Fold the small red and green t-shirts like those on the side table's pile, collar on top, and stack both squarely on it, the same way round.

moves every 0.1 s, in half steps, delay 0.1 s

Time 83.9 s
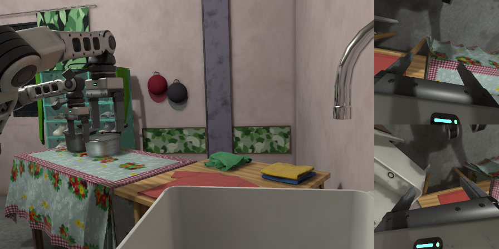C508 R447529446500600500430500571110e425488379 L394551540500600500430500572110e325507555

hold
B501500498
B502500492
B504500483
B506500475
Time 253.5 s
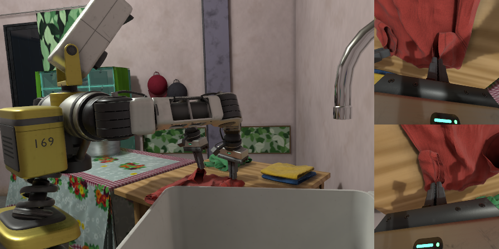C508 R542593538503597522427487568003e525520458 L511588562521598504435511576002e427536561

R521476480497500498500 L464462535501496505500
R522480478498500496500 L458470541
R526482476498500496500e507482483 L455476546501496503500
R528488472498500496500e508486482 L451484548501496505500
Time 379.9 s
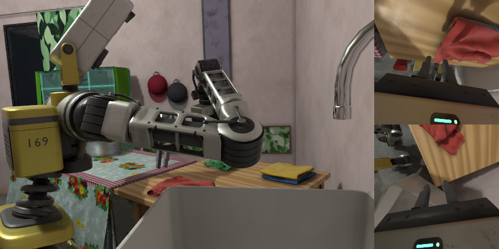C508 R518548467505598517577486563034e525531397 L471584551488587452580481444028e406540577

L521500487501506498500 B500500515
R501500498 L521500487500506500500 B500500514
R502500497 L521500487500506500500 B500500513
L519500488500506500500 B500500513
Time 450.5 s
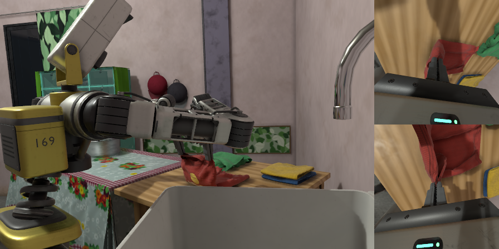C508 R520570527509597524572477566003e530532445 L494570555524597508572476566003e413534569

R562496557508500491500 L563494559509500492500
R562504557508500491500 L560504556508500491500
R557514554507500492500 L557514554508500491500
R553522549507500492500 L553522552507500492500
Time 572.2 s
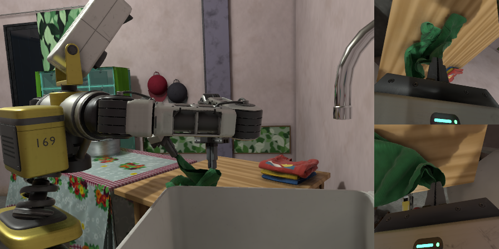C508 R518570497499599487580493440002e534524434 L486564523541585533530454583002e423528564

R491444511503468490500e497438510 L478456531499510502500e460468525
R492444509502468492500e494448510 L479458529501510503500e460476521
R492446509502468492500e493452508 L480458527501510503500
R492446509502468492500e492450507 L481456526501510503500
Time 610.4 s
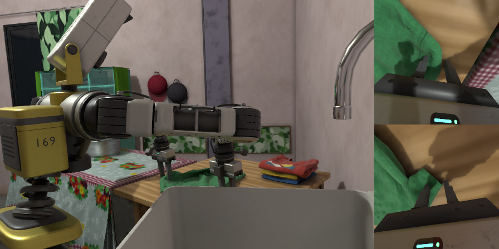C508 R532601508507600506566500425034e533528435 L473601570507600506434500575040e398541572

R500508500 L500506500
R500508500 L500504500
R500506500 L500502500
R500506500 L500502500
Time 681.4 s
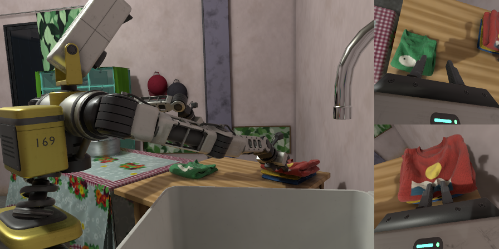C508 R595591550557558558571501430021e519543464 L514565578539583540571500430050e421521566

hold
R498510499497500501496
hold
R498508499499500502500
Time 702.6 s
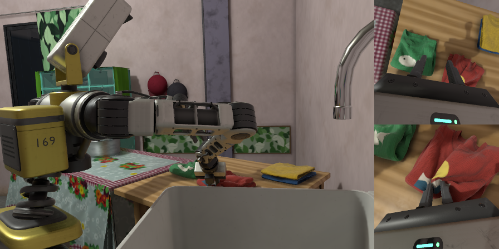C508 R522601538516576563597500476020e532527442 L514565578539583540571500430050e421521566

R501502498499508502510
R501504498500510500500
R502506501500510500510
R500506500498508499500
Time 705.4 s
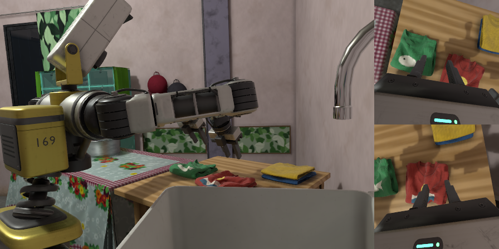C508 R543571531533587536574500432039e532512441 L514565578539583540571500430050e421521566

hold
hold
hold
R499502502 L499500502 B500500499
R497502505 L496500502 B500500497
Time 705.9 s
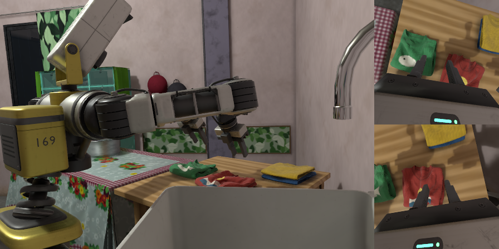C508 R548570530533588533571500429039e532511441 L514565578539583540571500430050e421521566

R498500508500498500500 L494500503 B500500493
R495500509 L492500507500498500500 B500500490
R493500512500498500500 L490500510 B500500486
R490500517500496500500e495494516 L486500513500496500500 B500500484
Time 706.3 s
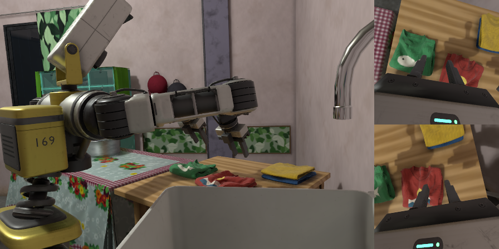C508 R549570529534588533570500428039e532511439 L515565577540583539570500429050e422521567

R488500521500494500500 L482500515500494500500 B500500481
R485500526500494500500 L476500518500494500500 B500500480
R483500529500494500500 L473500523500494500500 B500500479
R483500534500494500500 L469500526500494500500 B500500478
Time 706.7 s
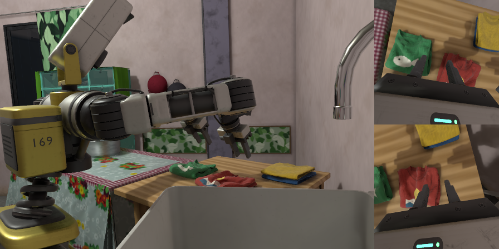C508 R550570526534588532568500427039e530511437 L518565575540583539569500428050e425521568

R482500536500492500500 L468500528500492500500 B500500478
R479500536500492500500 L468500528500492500500 B500500479
R479500536500492500500 L468500528500492500500 B500500481
R481500537500492500500 L467500529500492500500 B500500482
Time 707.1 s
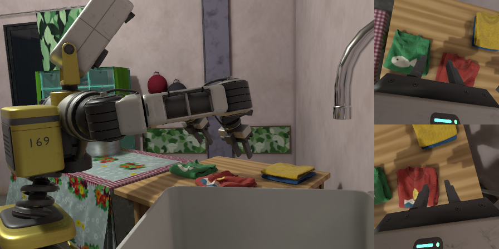C508 R551570525535588532568500426039e527511436 L519565574541583538568500427050e426521571

R482500536500492500500 L469500526502492501500 B500500485
R484500532500494500500 L473500523502494501500 B500500488
R487498527500496500500 L476500521500494500500 B500500491
R488500521500496500500 L480502519 B500500494
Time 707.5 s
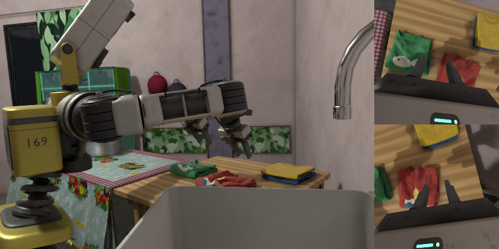C508 R550570526534588532568500427039e525512437 L518564575540583539569501427050e426521573

R490500517502496501500 L484502512500496500500
R491500516502496501500 L487500511
R493500512 L491500508500498500500
R496500507 L494500506
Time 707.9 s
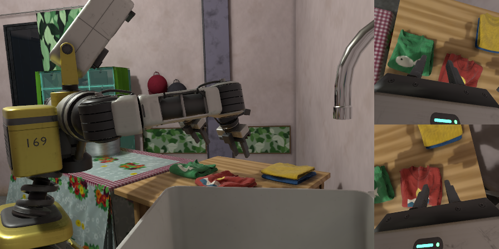C508 R549570529533588533570501428039e524512439 L515565577540583540570501429050e424521575

hold
hold
R500500500500498500500 L503500499498498499500
R504500505498488496500 L510502494492490498500
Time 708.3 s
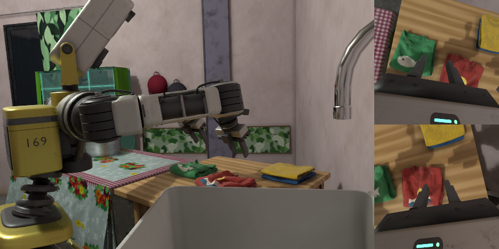C508 R548570529533588533570501429039e523513440 L515565578540583540571500429050e423521575

R508502507493478492500 L520502489485480494497
R508502509492472491500 L527504485482476492500
R508504509492470491500 L527506485482476492500
R508504509493470489500 L526506487481474493500
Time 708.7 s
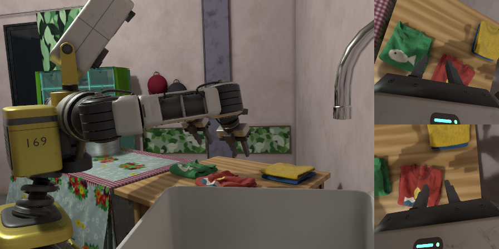C508 R550570531532588535581493441039e523513441 L519565575538585536580490441047e427522573

R508504509493472489500 L525506489482474492500
R508504509493472489500 L524508491482476492500
R508506509492472491500 L524510491480476491497
R509508508492472491500 L522512490480476491500
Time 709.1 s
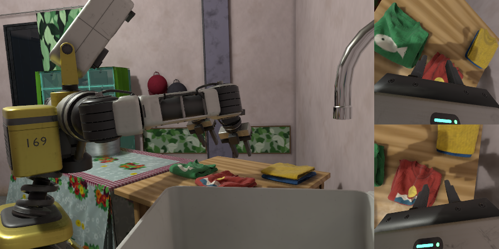C508 R551571533532588536591483461039e523514442 L524567573536588531589478459047e433524569

R508508507494470490500 L521514491482474492500
R507508508494470490500 L521514491482474492500
R507510508492472491500 L521514491482476492500
R507510508492472491500 L518514492482476492500
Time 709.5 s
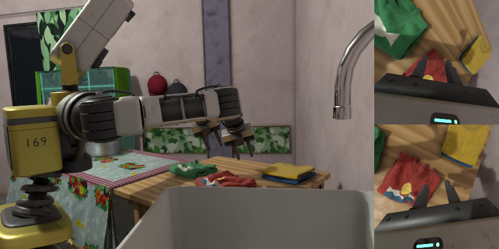C508 R553573535530587539595475483039e522515443 L529570571537590525593467481044e437527566

R507510508493472489500 L517516494481476493497
R508512507493472489500 L517518494481476493500
R507514508492472491497 L516518496482476492500
R508512507492470491497 L515518497482474492500
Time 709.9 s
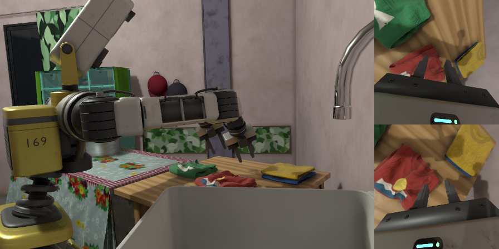C508 R555575536529587539594467505039e522517445 L533574569537591518592462503041e440529563

R505512507493470489500 L514518496482474492500
R505512507494472490500 L514520496482476492500
R506514506493472492500 L514518499482476492497
R508514507492472491500 L512520500482476492500
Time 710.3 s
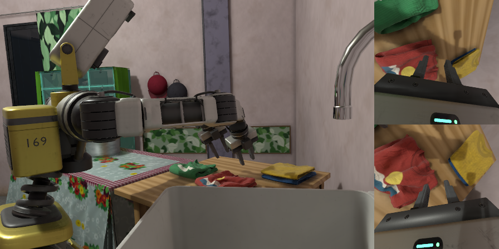C508 R556578538526588541588461527036e521519447 L536578569540591513587458526040e442532561

R505516507493472489500 L510520499480476491500
R505514507493470489500 L508520502480476491500
R506516506492472491500 L508520502483476493500
R506518506496484495500 L508522502490486497500
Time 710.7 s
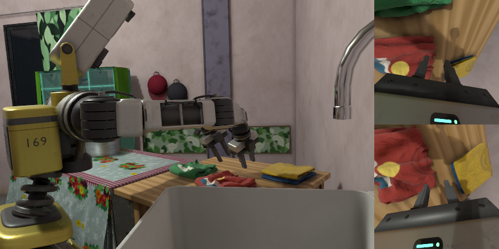C508 R558581540524588541577457547036e520522450 L538582569544590507577458548038e442536559

R504522505 L508524502496496500500
R506526506 L507528504
R503530506 L507530504
R503532506 L506532506
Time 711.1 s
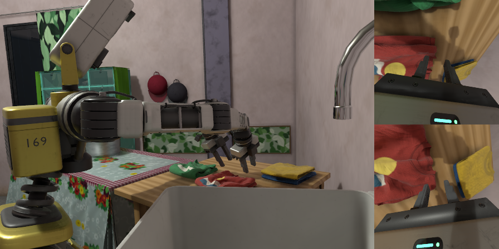C508 R558587541523588541574457551036e517526453 L540589570544590506575460552038e444538556

R505534503 L507532504
R504536505 L505534503
R504534505 L505534503
R502522504 L503522502
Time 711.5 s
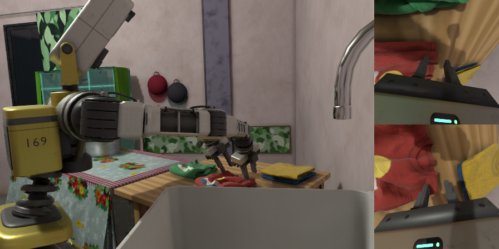C508 R559594542523588541574457551036e515530456 L541595570544590506575460552038e446540553

hold
hold
hold
hold
R500504500 L500502500500500500497
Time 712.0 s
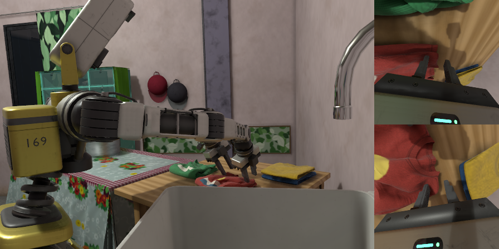C508 R560596542523588541574457551036e514532457 L541597571544590506575460552038e447540552

R500508500 L500506500
R498510499 L498508499
R500508500500500500497 L498508499
R500510500 L500508500
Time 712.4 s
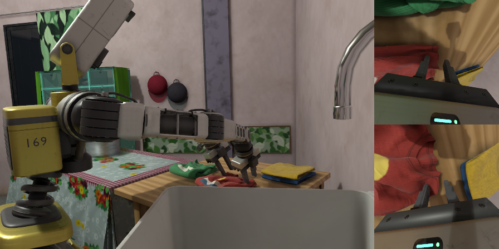C508 R559597542523588541574457551036e514532457 L541598570544590506575460552035e447541552

R498510499 L500508500
hold
R500504500 L500504500
hold
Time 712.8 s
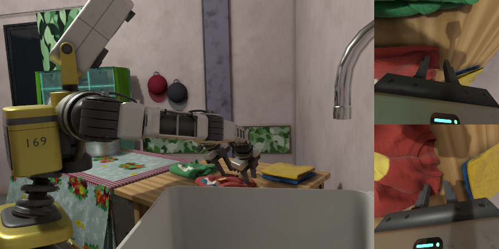C508 R559598542524588541574456551033e513533458 L541599570544590506575460552035e447541552

hold
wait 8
R500504500497500501500 L498506499499500502500
R498506499496500502495 L499508497497500505493
R497508498497500505500 L498510496494500506500
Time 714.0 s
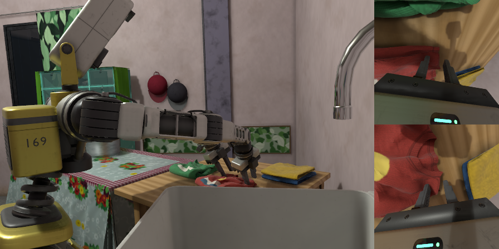C508 R559599542523589540574457552032e513533458 L541599570543590506576460552035e447541551

R497508498496500507495 L496510495494500506496
R495508497496500507500 L495508497496500507500
R497506498497500505496 L497508498496500507495
R496506495497500505500 L495508497496500507500
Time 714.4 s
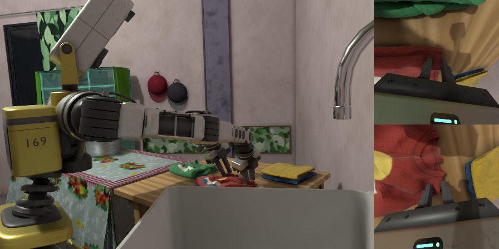C508 R558600541519591538576462553019e510534461 L540600570538592502578467554018e451539547

R496504495495500504496 L495506497497500505497
R496504495 L493506496497500505500
R495504497498500503493 L493504496498500503493
R496504495499500502493 L493504496499500502493
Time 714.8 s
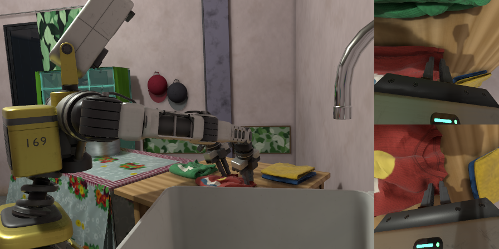C508 R557600541517592536577465554005e510534462 L539601569535594500578470554004e452538546

R495502497500500500495 L495502497500500500495
R498500496
L498500499
hold
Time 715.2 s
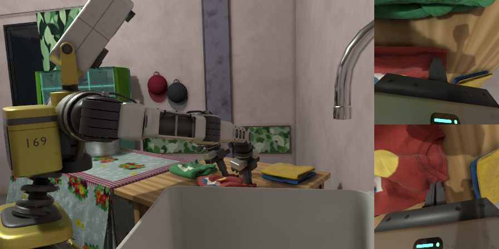C508 R557600540516592536577465554002e512534460 L538601568535594500578470554000e450540548

R500500500
hold
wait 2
R500492500 L500492500
R498484499 L498484499
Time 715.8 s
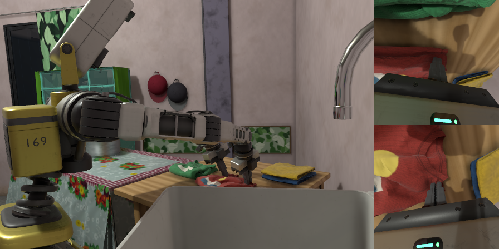C508 R557600540516592536577465554003e512533460 L538601568535594500579470554000e450540548

R498480496 L497478498
R497480498 L497478498501500498500
R498478499 L497480498e488492521
R497480498 L497482498
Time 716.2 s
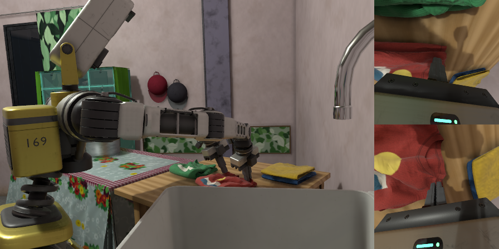C508 R556596540516592536577465554002e514531458 L537596568536593501578469554000e448539551

R498480496 L498480499501500498500
R499480497 L498480499
R497488501 L498488499
hold
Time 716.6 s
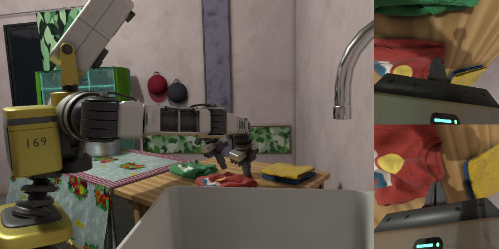C508 R556591539517592536577465554002e516528455 L537592568537593501578468554000e446538555

hold
R500500500
L500500500498498499510
L501500505494488499508
L501500510488480497500
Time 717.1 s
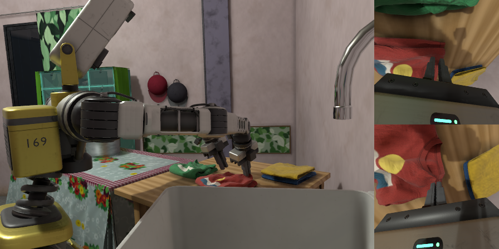C508 R555591539516592536577465554002e516528455 L537592568537593501577469556010e446538555

L502500508485476498506
L502500508485474498512
L503500506486474496500
L502500508486476496506
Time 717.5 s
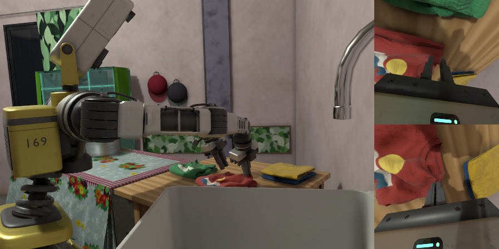C508 R555591539516592536577465554002e516528455 L537592570538592498565475572018e446538554

L502500508485476498500
L503500506485474498506
L504500505486474496500
L503502506486476496506
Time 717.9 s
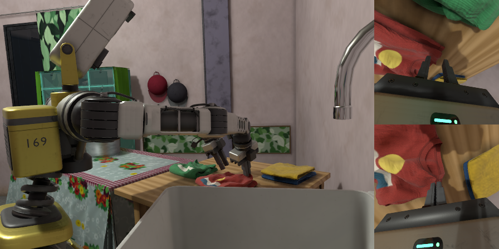C508 R556591539516592536577465554002e516528455 L538592571541591495549483585030e446538554

L501502505486476496500
L502502504488476497500
L502504504491484499500
L503510502
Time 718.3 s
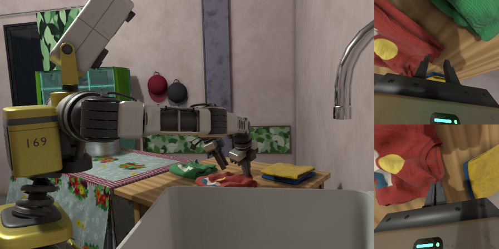C508 R555591539516592536577465554002e516528455 L539593572544590494532491594036e446539554

L506516501
L505522503
L504526500
L502526501
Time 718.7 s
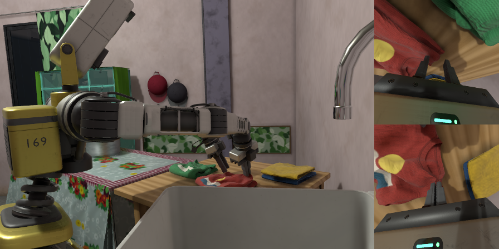C508 R556591539516592536577465554002e516528455 L540596573544590493532491594036e448539551

L500518500
hold
hold
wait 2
L500502500
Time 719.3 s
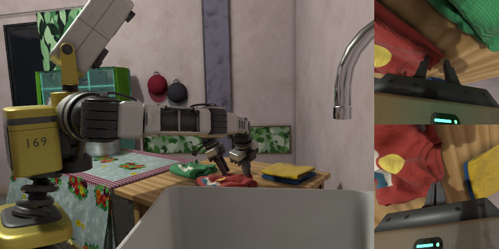C508 R555591539516592536577465554002e516528455 L540599573544590493532491594036e450539549

L500504500499500497500
L501506498498500496500
L500506500
L499502497
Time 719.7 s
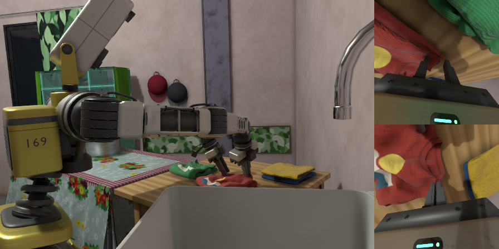C508 R555591539516592536577465554002e516528455 L540600573545589492532492594036e449540549

L499502495500502500494
L498504496
L499502495500500500495
L497502494
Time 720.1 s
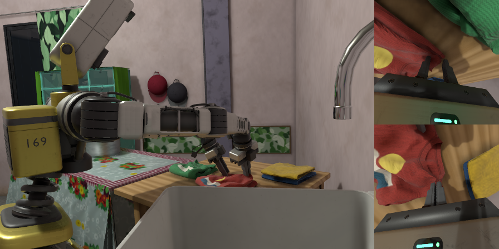C508 R555591539516592536577465554002e516528455 L540600572545589492533492594025e448541550

L497502494500500500495
L499502495
L499502495500500500494
L498502492
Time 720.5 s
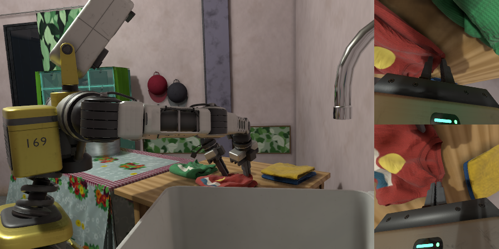C508 R555591539516592536577465554002e516528455 L539600570545589492533492594014e446542552

L496502491
hold
hold
hold
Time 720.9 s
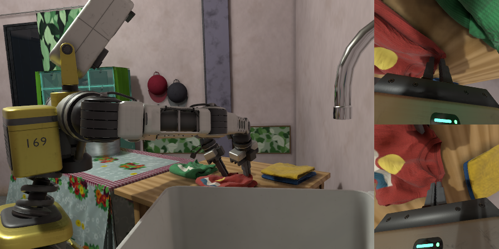C508 R555591539516592536577465554002e516528455 L538600569545589492533492594014e445544553

L500500500500500500493
L501500498500500500493
L500502500500500500494
hold
L500500500500500500495
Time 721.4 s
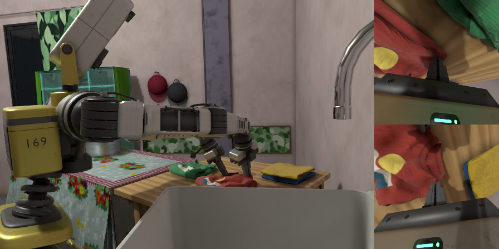C508 R555591539516592536577465554002e516528455 L538600569545589492533492594003e445544553

hold
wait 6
L500502500
L498498499502502501500
L497488498504506500500
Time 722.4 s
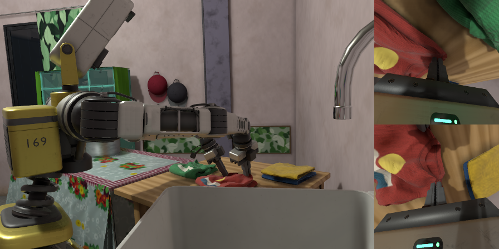C508 R555591539516592536577465554002e516528455 L538600569545589492533492594002e445544553

L497482498506508501500
L497480498508508502500
L497480498508510502500
L495480497508510502500
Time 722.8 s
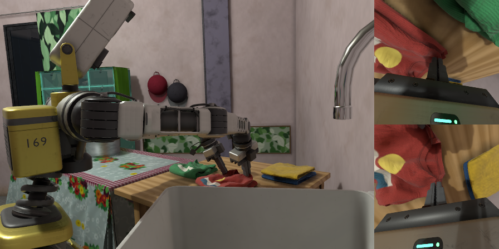C508 R555591539516592536577465554002e516528455 L538597568544590494538487592002e444543555

L495478497508510502500
L497478498509510501500e497486512
L498484499506506501500
L498494499
